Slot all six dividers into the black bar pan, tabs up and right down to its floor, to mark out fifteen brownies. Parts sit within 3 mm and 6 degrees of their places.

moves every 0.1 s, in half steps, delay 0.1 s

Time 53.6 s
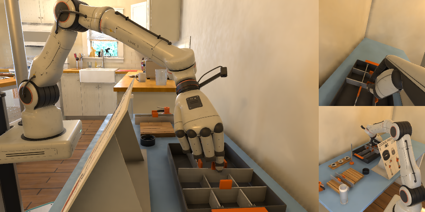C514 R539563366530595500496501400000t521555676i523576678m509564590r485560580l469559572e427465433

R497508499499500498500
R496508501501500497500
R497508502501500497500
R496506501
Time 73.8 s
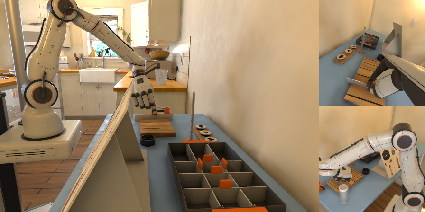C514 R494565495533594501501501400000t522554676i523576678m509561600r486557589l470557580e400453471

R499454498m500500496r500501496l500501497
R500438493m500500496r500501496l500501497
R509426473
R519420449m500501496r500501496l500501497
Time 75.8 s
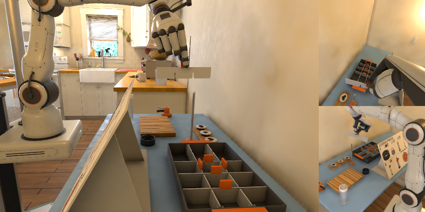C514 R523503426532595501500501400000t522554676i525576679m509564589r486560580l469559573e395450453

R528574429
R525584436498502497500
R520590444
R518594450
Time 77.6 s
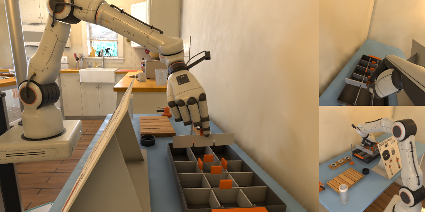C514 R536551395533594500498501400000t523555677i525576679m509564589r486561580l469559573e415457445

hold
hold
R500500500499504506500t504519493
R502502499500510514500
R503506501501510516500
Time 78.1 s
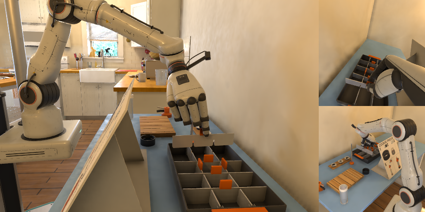C514 R536551395532595499497500400000t523555677i525576679m509564589r486561580l469559573e416457446

R499510503
R497510502499502503500
R497508499
R500508500
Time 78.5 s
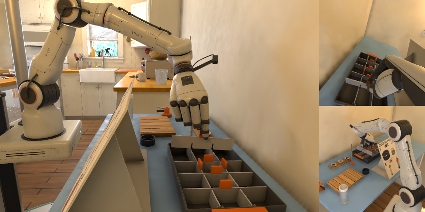C514 R536554396524597498492500400000t523555676i525576679m509564589r486561580l469559573e421460445

R500508500
R501508502
R503508501
R500508500
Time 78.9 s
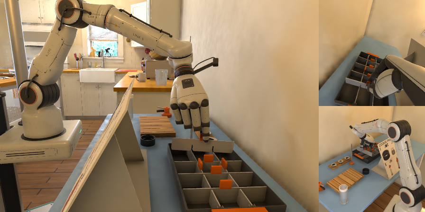C514 R536556396524597498492500400000t523555676i525576679m509564589r486561580l469559573e423460445

R497508499
R497508499501500497500
R494510499501500494500
R494508499500498493500
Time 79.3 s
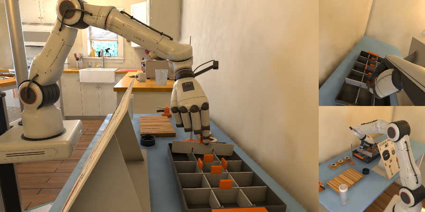C514 R536558395525597498492500400000t523555676i525576679m509564589r486561580l469559573e423461445

R494508502500500493500
R494510502
R496510501501500497500i501481492
R496508501
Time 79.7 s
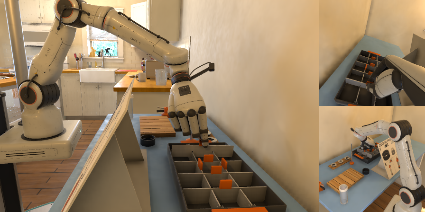C514 R536561395529596499492501400000t523555676i525576679m509564589r486561580l469559573e422460445

R496508501501500497500
R496510501
R496512501
R498510501499500498500
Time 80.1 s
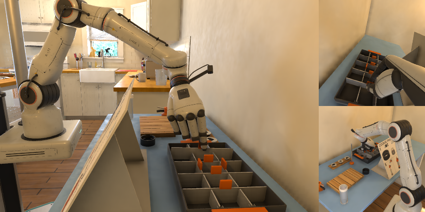C514 R536563395530595499492502400000t522555676i523576678m509564589r486561580l469559573e422460445

R498510501
R496510501
R496508501502500499500
hold
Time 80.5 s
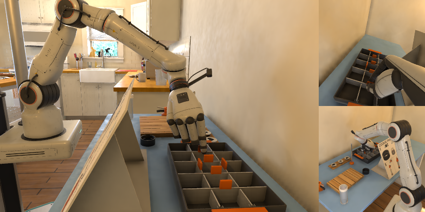C514 R536566395531595499493501400000t522555676i523576678m509564589r486561580l469559573e422460445

hold
Rt503511496i502488496
R497500499t500502499i500498499
Rt500499500i500501500
R498498501t500499500i500502500
R498492501t500498500i500502500
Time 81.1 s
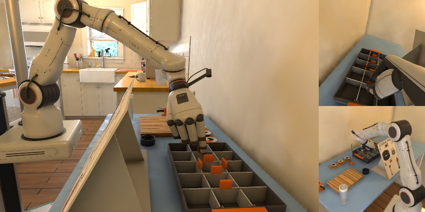C514 R536566395532595499493502400000t522553676i523577679m509564589r486561580l469559573e422460445

R498480501t500498500i499502500
R497458499t500493500i499509499m500498504r500498503l501498503
R496438501t500488500i498515500m500499506r500499505l501497504
R484422505t500484500i499517500m500498511r500495507l501497508
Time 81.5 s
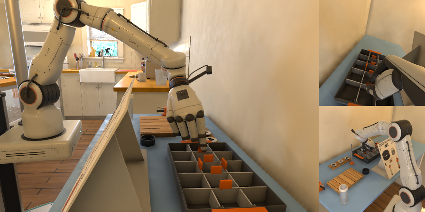C514 R536562396532595499493502400001t522550676i523580678m509564590r486560580l469559573e420459445

R472414511i499513500m500500507r500498508l500499505
R456412517m499501506r500499506
R446422519m499500503r500501505l501500502
R450442519m500500503r500500503l501499504
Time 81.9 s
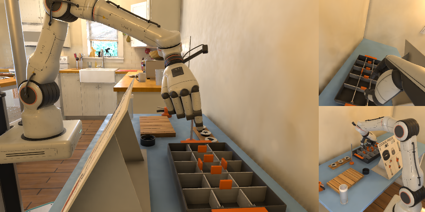C514 R530544398532595499493502400024t522535676i521598678m509563600r486557590l469556580e410454447

R459464515m500500503r500500503
R477486508m500500503
Ri500499500l500500501
R499500498m500499502
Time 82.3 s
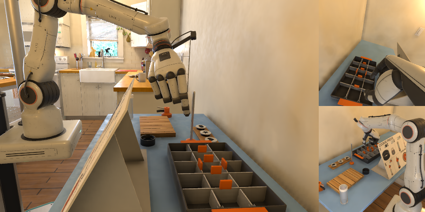C514 R521535401532595499493502400026t522534676i521600678m509562604r486557593l470555584e400451449

hold
Rm500500501
R498500501
hold
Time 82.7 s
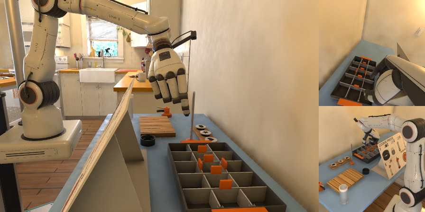C514 R521535401532595499493502400025t522534676i522599678m509561605r486557594l469555584e400451449

hold
hold
hold
hold
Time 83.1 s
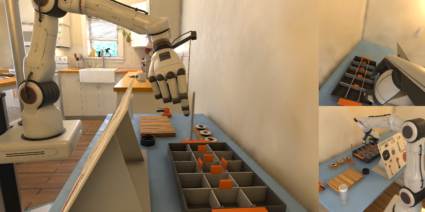C514 R521535401531595499493502400025t522534676i522599678m509562605r486557594l469555584e400451449

hold
hold
hold
hold
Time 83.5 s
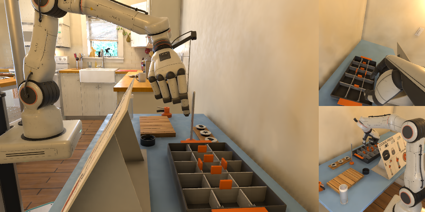C514 R521535401531595499493502400025t522534676i522599678m509562605r486557594l469555584e400451449

done
